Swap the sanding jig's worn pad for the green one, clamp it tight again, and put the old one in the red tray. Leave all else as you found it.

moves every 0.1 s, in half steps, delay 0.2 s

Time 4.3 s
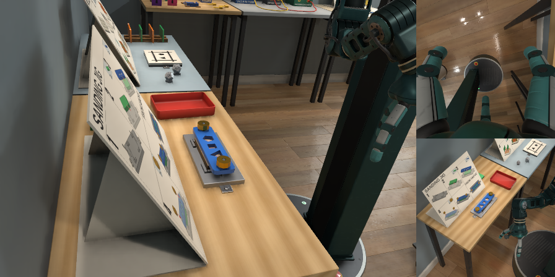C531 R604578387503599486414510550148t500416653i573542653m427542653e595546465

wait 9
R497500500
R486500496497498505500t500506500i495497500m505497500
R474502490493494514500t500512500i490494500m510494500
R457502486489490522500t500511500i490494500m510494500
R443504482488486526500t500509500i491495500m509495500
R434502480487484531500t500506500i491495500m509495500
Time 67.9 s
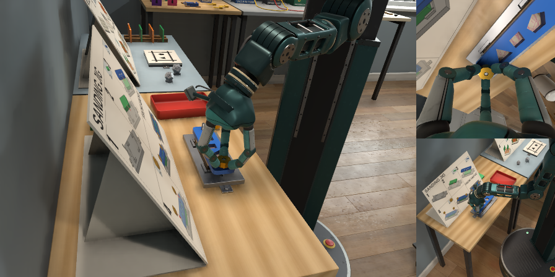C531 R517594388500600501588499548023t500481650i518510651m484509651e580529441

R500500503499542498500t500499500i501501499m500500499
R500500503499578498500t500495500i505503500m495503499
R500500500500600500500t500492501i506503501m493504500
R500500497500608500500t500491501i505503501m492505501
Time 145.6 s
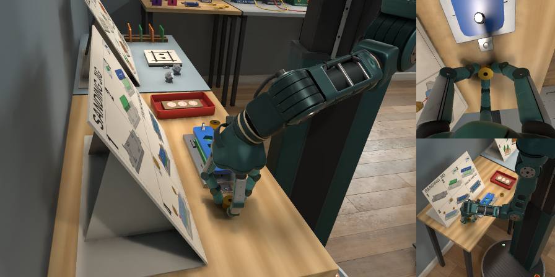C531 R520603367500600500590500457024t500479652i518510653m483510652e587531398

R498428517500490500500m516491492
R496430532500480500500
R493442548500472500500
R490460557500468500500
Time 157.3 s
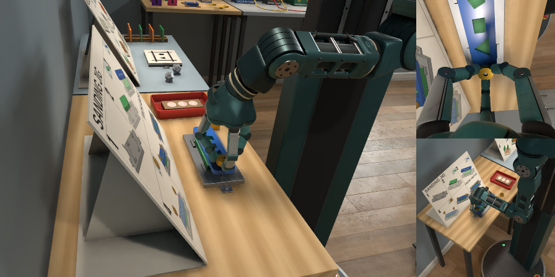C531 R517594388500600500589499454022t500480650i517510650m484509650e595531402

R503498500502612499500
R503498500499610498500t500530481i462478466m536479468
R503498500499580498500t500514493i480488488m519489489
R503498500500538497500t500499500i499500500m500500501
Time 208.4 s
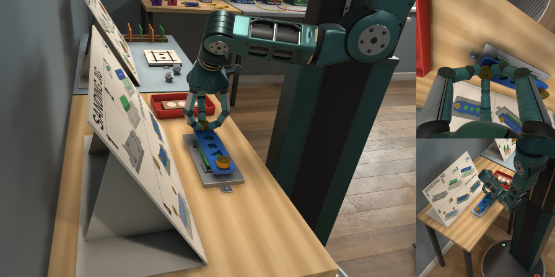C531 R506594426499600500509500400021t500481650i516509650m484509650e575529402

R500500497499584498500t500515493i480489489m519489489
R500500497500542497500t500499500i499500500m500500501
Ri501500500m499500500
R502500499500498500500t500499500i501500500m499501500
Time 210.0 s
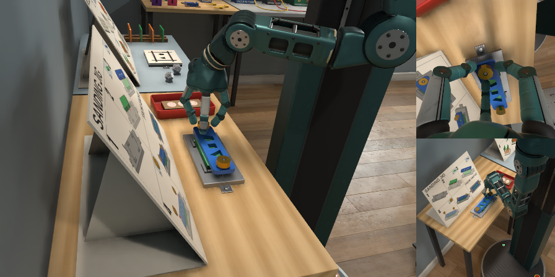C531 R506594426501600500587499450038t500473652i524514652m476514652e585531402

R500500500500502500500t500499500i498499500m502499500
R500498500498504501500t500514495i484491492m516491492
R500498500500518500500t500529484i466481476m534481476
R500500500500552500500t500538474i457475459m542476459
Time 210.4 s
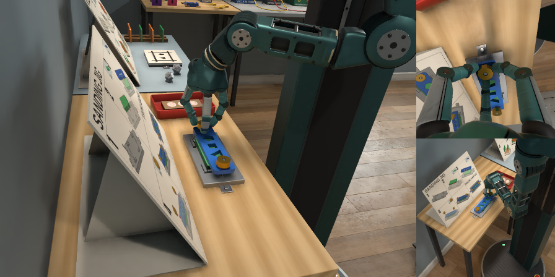C531 R506594426500600500588500453028t500476652i519511652m481511652e586531402

R500500500500582500500t500534477i460477463m539477464
R503498500500602500500t500532479i461477465m537479466
R503498500500612500500t500530481i462478467m536479468
R503498500500616500500
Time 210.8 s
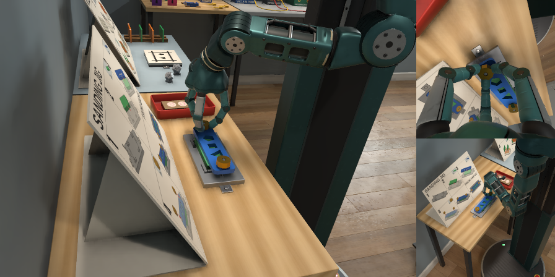C531 R506594426500600500561500421021t500481651i517510651m485509650e583530402

R503498500499614498500m536480469
R503498500499614498500
R503498500500610497500t500525486i468482476m530483477
R503498497500576497500t500510496i486492493m513493493
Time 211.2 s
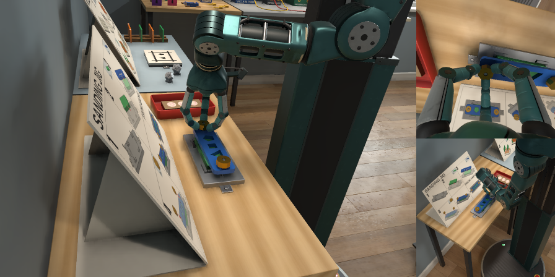C531 R506594426499600500484499401021t500481651i517510651m485509650e571528402

R503498497499534498500t500499500i500500501m500500501
R503498497500506500500t500499500i501500500m499500500
R503500497500492500500t500499499i501501499m499500499
R502500499500454500500t500499499i501501499m499500499
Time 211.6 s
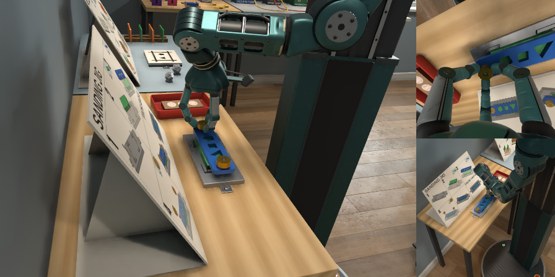C531 R506594426500600500442500418025t500478651i518510652m483510652e561525404

R502500499500412500500t500495500i505503500m496502500
R502500499500390500500t500492501i506504501m493504500
R500500500501384502500t500494501i506503501m493504501
R500498500500382503500t500497501
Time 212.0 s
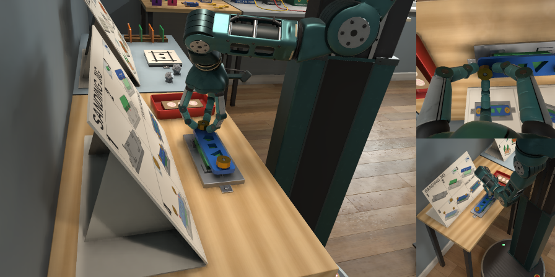C531 R506594426501600500480500402032t500475651i521512651m480512651e566527403

R501498502500384503500m498501501
R500498503501390502500
R498500501501398502500i501501500
R498498501501422504500t500505500i496498500m504497500
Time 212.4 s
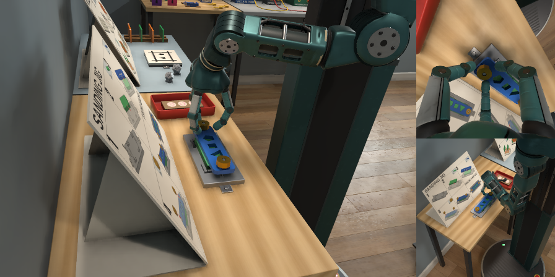C531 R507594426501600499558499419043t500470652i525515652m474515652e580530402

R497498503501458504500t500510500i491495500m509495500
R498500501500486503500t500504499i494496498m506496498
Rt500517492i478487488m523487488
Rt500503500i498499500m502499500
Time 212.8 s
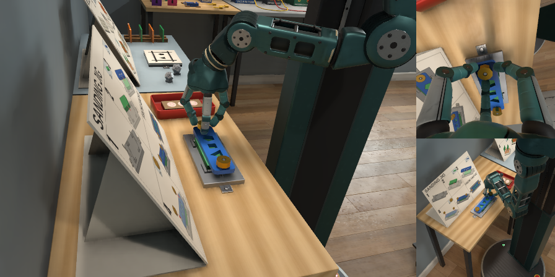C531 R506594426500600500588500453031t500477652i521512652m479512653e586531402

R500498500500500500500t500508498i490494496m511494496
Rt500522489i472484481m528484481
Rt500535475i458476460m542476460
R500500500500520500500t500533478i461478465m539478464
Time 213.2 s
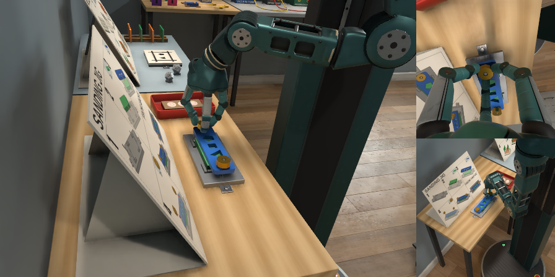C531 R506594426500600500589500454024t500479652i517510651m483510651e586531402

R500500500500556500500t500531479i463478467m537479467
R503498500500582500500t500530480
R503498500500592500500i461478466m537479467
R503498500500594500500t500531479i461477464m538478465
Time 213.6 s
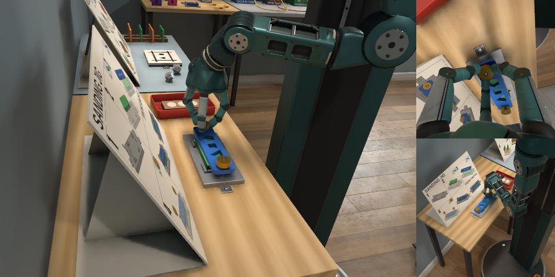C531 R506594426500600500574500433021t500481650i517510650m484509650e585531402

R503498500499594498500
R503498500499594498500
R503498500500594497500
R503498497502594499500
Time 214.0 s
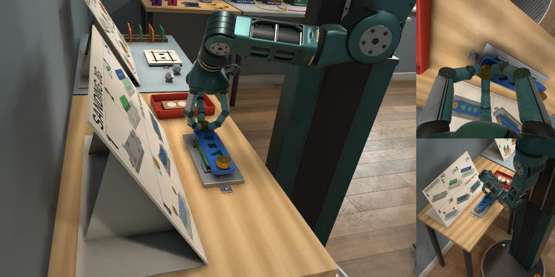C531 R506594426500600499516500401021t500481650i517510650m484509650e576530402

R503498497500594500500
R503498497499574498500t500517491i477487485m523487486
R503498497499540498500t500501500i499500500m501500500
Rt500499500i501500500m499500500
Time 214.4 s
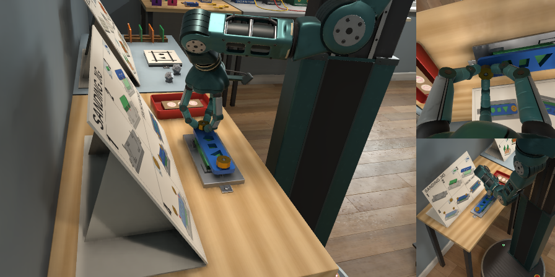C531 R506594426499600500451500413021t500481650i517510650m484509650e564527403

R503500497500500500500t500499500m499500500
R502500499500470500500t500499499i501501500m500500499
R502500499500428500500t500498499i502501500m499500499
R500500500500396500500t500493501i506504501m494503500
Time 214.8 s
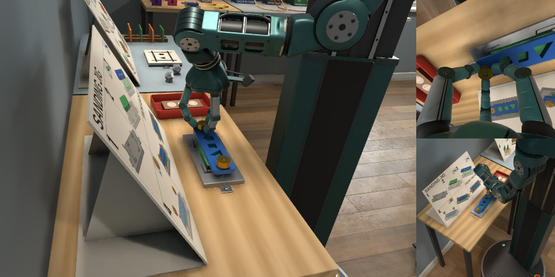C531 R506594426500600500444500417027t500478651i518511651m481511652e561525404

R500500500500384500500t500492502m493504501
R500500500500382500500i505503501
R500498500500382503500t500498501
R500498500500388503500
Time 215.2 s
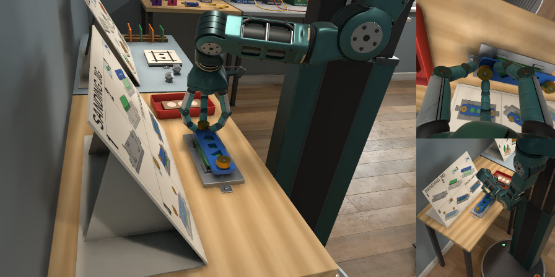C531 R506594426501600500513499401039t500471652i524514652m476514652e572529402

R498498501500396503500
R498498501501410504500t500503500i498499500m502499500
R498498501501444504500t500509500i493496500m507496500
R500500503500476503500t500501500i499499500m501500500
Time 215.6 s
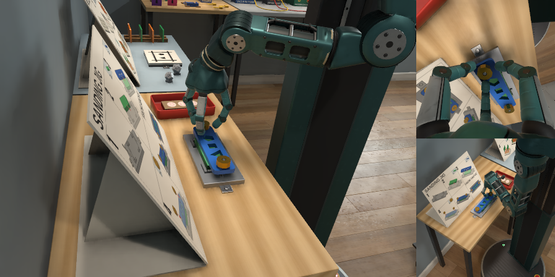C531 R507594426502600500579499439042t500470653i525515652m474515652e583530402

Rt500512495i485491493m515491494
R500500500500502500500t500503500i498499500m501499500
R500500500500504500500t500503501i498499502m502499502
R500498500500514500500t500507497i490494496m510494496
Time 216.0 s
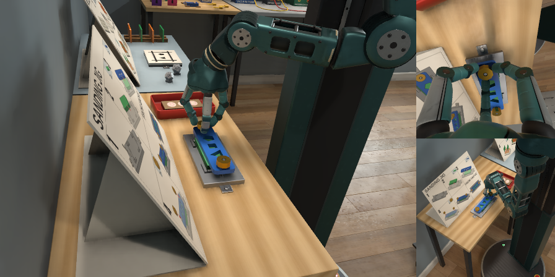C531 R506594426500600500589500454025t500479651i518510650m482511650e586531402

R502500499500546500500t500523487i470483479m529483480
R502500499500576500500t500533477i461477463m539477464
R500500500500598500500t500530481i465480470m535480471
R500498500500608500500t500531480i465480470m535480471
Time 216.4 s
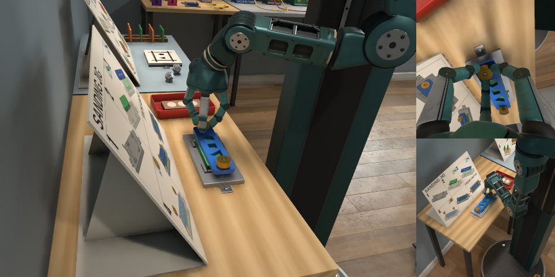C531 R507594426500600500576500435022t500480651i516509651m483510651e585531402

R500498500500614500500t500532478i464479467m536479468
R500498500499616498500
R500498500499616498500i463478466
R500498500499614498500t500531480i465480469m535480471
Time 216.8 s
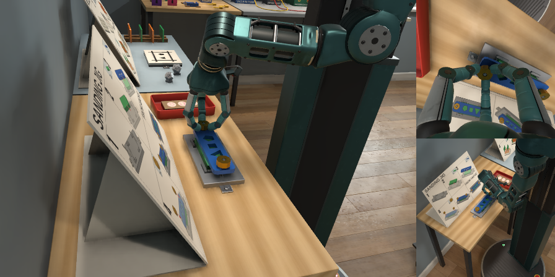C531 R506594426499600500509500400021t500480651i515509650m484509650e576529402

R501498502500584497500t500515493i482489489m518490490
R501496502500540497500t500499500i500500501m500500501
Ri501500500m499500500
R503498500498496501500t500499500i501500500m499501500
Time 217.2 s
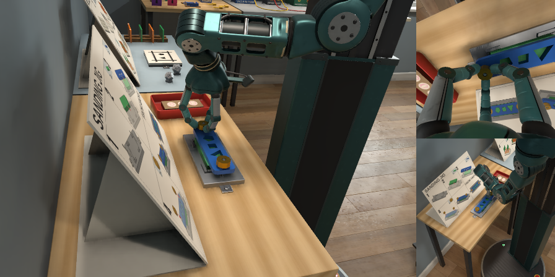C531 R506594426500600500444500417022t500480651i516509650m483510651e562526404

R503500500498464501500t500499500i501500499m499500499
R500500500500420500500t500497500i502501499m498501499
R500500500500392500500t500493500i507504500m494503500
R502500499500384500500t500494501i508505501m494504501
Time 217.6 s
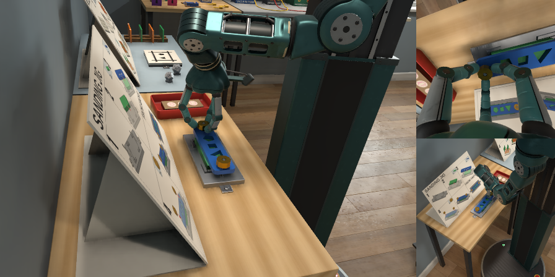C531 R506594426500600500457500410028t500477651i519511651m481511651e563526404

R503500500501384502500
R500500500500386503500t500498501i503502501m497502501
R500500500500390503500
R500498500500398503500
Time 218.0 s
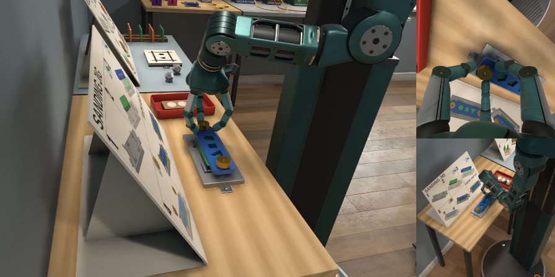C531 R507594426501600500538499407042t500471652i526515652m475514652e576529402

R498498501500416503500t500504500i497498500m503498500
R498498501500452503500t500510500i492496500m508495500
R500500500501482502500t500510500i491495500m509495500
Rt500508497i490494496m510494496
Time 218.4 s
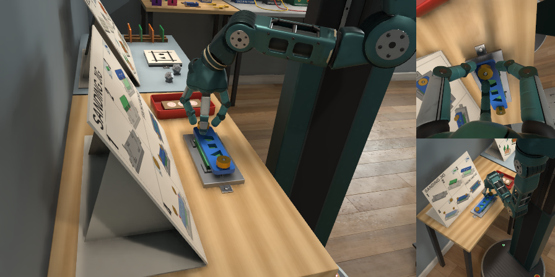C531 R506594426501600500587499451040t500472652i525515652m475514652e585531402

R500500500500502500500t500520489i474485484m525486484
R500500500498504501500t500527484i468481476m532482476
R500498500498518501500t500531480i464479471m536479470
R500498500500552500500t500535475i461477464m539477464
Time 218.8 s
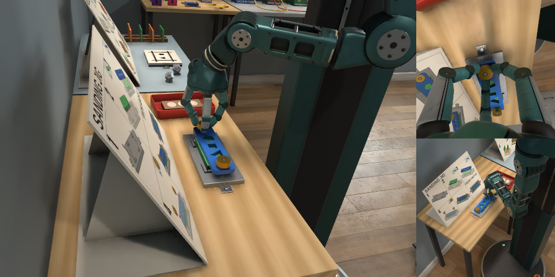C531 R506594426501600500588500453022t500480651i517510650m483510650e586531402

R500498500500582500500t500536475
R500498500500602500500i462478465
R500498500499612498500
R500498500499616498500
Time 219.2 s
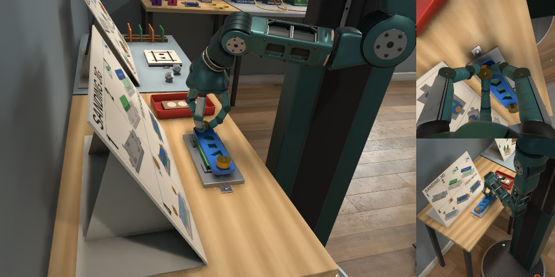C531 R506594426500600500561500421021t500480651i516509650m484509650e584530402

R500498500500616500500
R500498500502614499500
R500498500500610497500t500529481i468481474m533480473
R501498502499576498500t500512494i486492492m514491492
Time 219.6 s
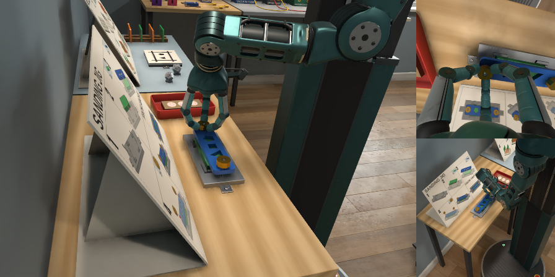C531 R506594426499600500483500401021t500480651i516509650m484509650e571528402

R501498502499534498500t500499500i500500501m500500501
Rt500499500i501500500m499500500
R503498500500492500500t500499500i501500500m499501500
R503500500498454501500t500499500i501501499m499501499
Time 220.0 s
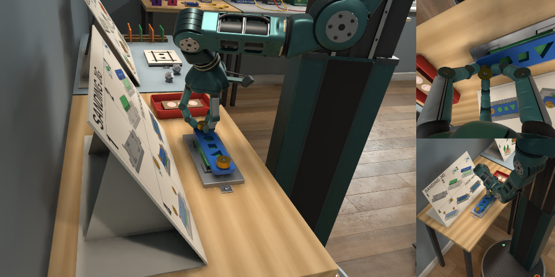C531 R506594426500600500442500418025t500478651i518510651m483510651e561525404

R500500500498412501500t500495500i504502500m496502500
R500500500500390500500t500493501i507504501m494504501
R502500499501386502500t500494501
R502500499501384502500m496503501
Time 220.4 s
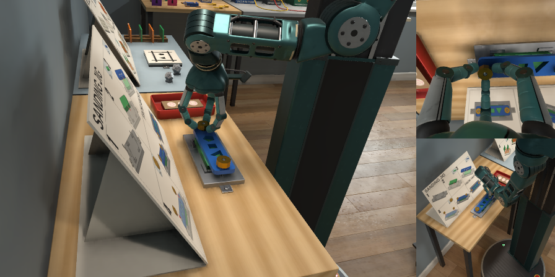C531 R506594426500600499480499402031t500475651i520512651m480512651e566527403

R500500500501384502500i502501501
R500498500500392503500m498501501
R500498500500398503500
R498500501500422503500t500505500i496498500m504498500
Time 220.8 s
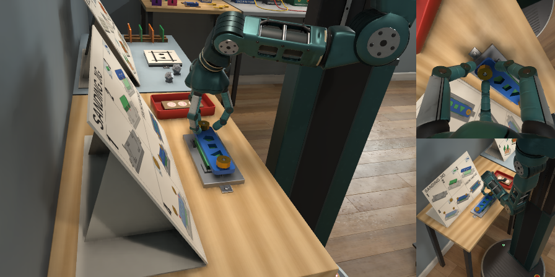C531 R506594426501600500559499419042t500470652i526515652m475515652e580530402

R498500501500458503500t500511500i491495500m509495500
Rt500509500i493496500m508496500
Rt500510496i487492494m513492494
R500500500500500500500t500523487i471483480m529483480
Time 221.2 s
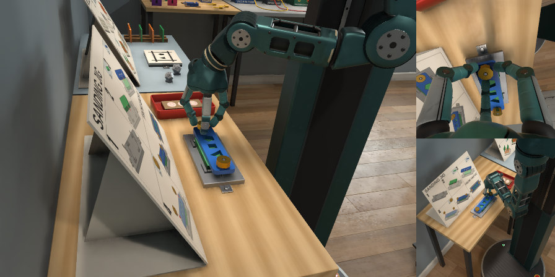C531 R506594426500600500589500454030t500478652i521512652m479512652e586531402

Rt500527484i467481475m532481476
Rt500526484i468481476
Rt500528483i466480474m532481475
Rt500532480i463478469m536479470
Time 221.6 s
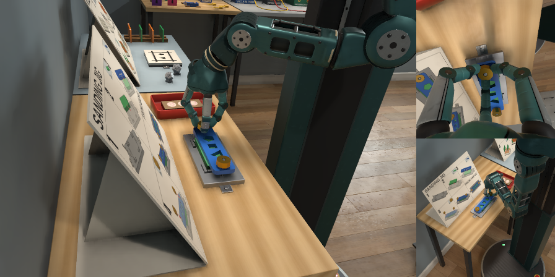C531 R506594426500600500589500454022t500480651i517510651m484509650e586531402

R498494501t500535476i460477463m539477464
Rt500536474i459476461m540477462
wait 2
R498494501500508500500
R498494501500518500500
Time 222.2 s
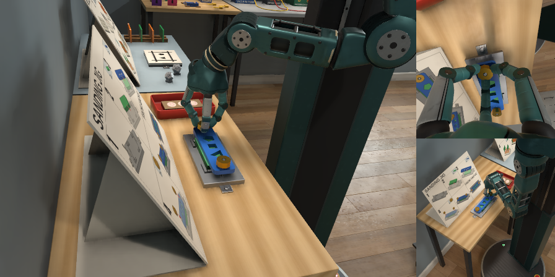C531 R506594426500600500588500453021t500480651i517510650m485509650e586531402

R498494501500534500500
R498494501500548500500
R498494501500554500500
R498494501500556500500
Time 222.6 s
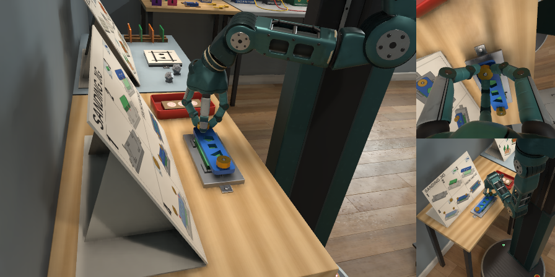C531 R506594426500600500582500442021t500481651i516510650m485509650e585531402

R498494501500558500500
R498494501502558499500
R498494501502558499500
R498494501500558500500
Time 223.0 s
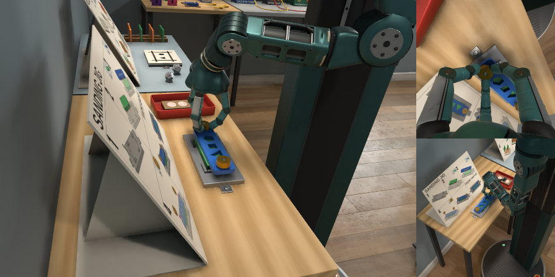C531 R506594426500600499553500415021t500480651i516509650m485509650e581530402

R500494503500560500500i460475462m539476463
R500494503500556500500i460475461m539476462
R501494502500544500500i460475462m538476463
R501494502500530500500i460475462m538476463
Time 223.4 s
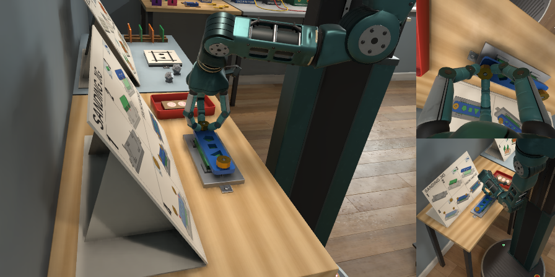C531 R506594426500600500516500401021t500480651i516509650m485509650e575529402

R503494503499524498500i461475462m538476463
R503494503499522498500i461475462m537476464
R503494503500524500500i461475462m537476464
R503494503500524500500i461475462m537476464
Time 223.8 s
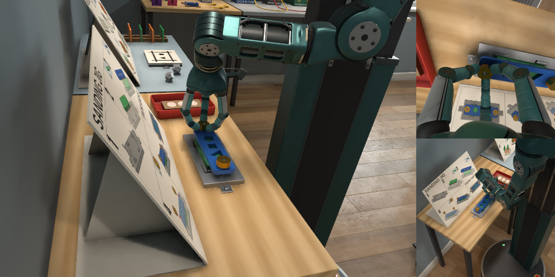C531 R506594425500600500493500400020t500479651i516509650m486508650e570528402

R503494503500524500500i461475462m537476464
R503494503499522498500i461475462m537476464
R503494503499522498500i461475462m537476464
R501500502500498500500i462474462m536476464
